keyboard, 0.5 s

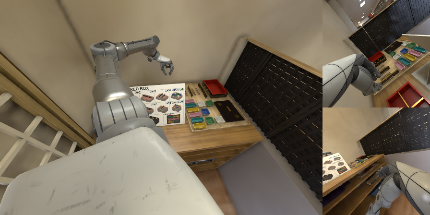R 151 639 -192, -37 52 77, 85 -14 50, 104, tips 9 -10 133, 25 112 135, 6 113 135, -11 113 131. L 52 462 772, 18 98 -2, -98 18 -4, 14, tips 16 -36 134, 25 -66 136, 7 -66 135, -11 -43 71. Base. Head 64 48. Camera 695, 0 75 66, 100 0 0

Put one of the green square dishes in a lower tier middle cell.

L> d72 w42 q17 j1
